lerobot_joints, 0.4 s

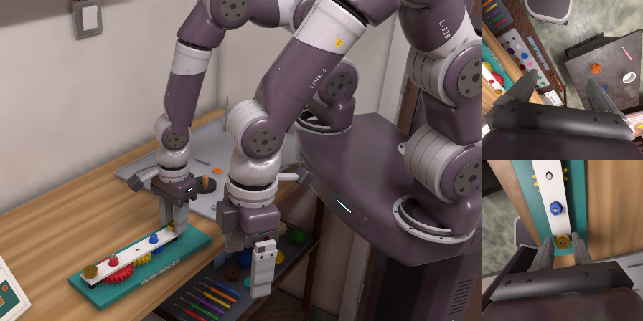R joints 1 28 41 96 0 15 153, 399 -194 63, 0 0 -100, 45 -89 0, 37. L joints -4 14 9 122 0 35 4, 378 169 233, 0 0 -100, 0 100 0, 94. Torso joints 731. Base. Camera 623 717 743, -33 -81 -48, -93 36 5
{"right_j1.pos": 0.8, "right_j2.pos": 27.6, "right_j3.pos": 41.3, "right_j4.pos": 96.2, "right_j5.pos": -0.3, "right_j6.pos": 14.8, "right_j7.pos": 152.7, "right_grip.pos": 39, "left_j1.pos": -3.6, "left_j2.pos": 14.3, "left_j3.pos": 9.4, "left_j4.pos": 121.6, "left_j5.pos": -0.1, "left_j6.pos": 34.7, "left_j7.pos": 3.7, "left_grip.pos": 100, "t1.pos": 731.1, "forward.pos": 0.0, "left.pos": 0.0, "turn_left.pos": 0.0}

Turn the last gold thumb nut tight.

{"right_j1.pos": 0.7, "right_j2.pos": 27.8, "right_j3.pos": 41.1, "right_j4.pos": 96.2, "right_j5.pos": -0.5, "right_j6.pos": 14.8, "right_j7.pos": 101.9, "right_grip.pos": 44, "left_j1.pos": -3.6, "left_j2.pos": 14.3, "left_j3.pos": 9.4, "left_j4.pos": 121.5, "left_j5.pos": -0.1, "left_j6.pos": 34.7, "left_j7.pos": 3.7, "left_grip.pos": 100, "t1.pos": 731.1, "forward.pos": 0.0, "left.pos": 0.0, "turn_left.pos": 0.0}
